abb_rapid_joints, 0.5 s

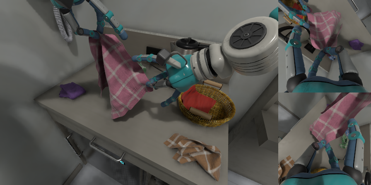R joints 87 28 -117 96 150 12 34, 444 49 315, 24 75 -61, 95 -30 0, 0, tips 0 -2 125, 76 0 122, 0 6 127, -75 0 122. L joints 55 55 -49 120 65 -83 52, 457 184 432, 33 -21 -92, -89 26 -38, 0, tips 0 7 120, 76 0 122, 0 -6 119, -75 0 121. Torso joints 561. Base. Head 13 41. Camera 158 18 533, 73 16 -66, 22 -98 0
T_ROB_R: MoveAbsJ [87.2,27.7,-116.6,95.6,150.4,12.3,33.7], vmax, fine, tool0;
T_ROB_R: g_MoveTo 0.0;
T_ROB_R: Set_thumb [0.0,-2.2,124.6];
T_ROB_R: Set_index [75.6,0.0,121.8];
T_ROB_R: Set_middle [0.0,6.4,126.9];
T_ROB_R: Set_ring [-74.9,0.0,121.8];
T_ROB_L: MoveAbsJ [54.9,55.0,-49.4,119.9,64.9,-82.6,51.8], vmax, fine, tool0;
T_ROB_L: g_MoveTo 0.0;
T_ROB_L: Set_thumb [0.0,6.6,119.8];
T_ROB_L: Set_index [75.7,0.0,122.0];
T_ROB_L: Set_middle [0.0,-5.8,119.5];
T_ROB_L: Set_ring [-75.4,0.0,121.4];
Set_torso [560.9];
Set_base [0.0,0.0,0.0];
Set_head [12.5,41.3];

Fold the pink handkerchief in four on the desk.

T_ROB_R: MoveAbsJ [105.4,19.4,-127.8,95.2,157.9,3.6,44.0], vmax, fine, tool0;
T_ROB_R: Set_thumb [0.0,19.3,109.7];
T_ROB_R: Set_index [75.6,0.0,121.9];
T_ROB_R: Set_middle [0.0,-25.5,103.9];
T_ROB_R: Set_ring [-74.9,0.0,121.7];
T_ROB_L: MoveAbsJ [49.5,58.8,-45.2,115.1,74.7,-76.8,45.1], vmax, fine, tool0;
T_ROB_L: Set_thumb [0.0,-3.1,113.7];
T_ROB_L: Set_index [76.0,0.0,121.9];
T_ROB_L: Set_middle [0.0,9.7,109.4];
T_ROB_L: Set_ring [-75.2,0.0,121.5];
Set_torso [559.9];
Set_base [-0.1,0.0,0.0];
Set_head [12.6,41.4];
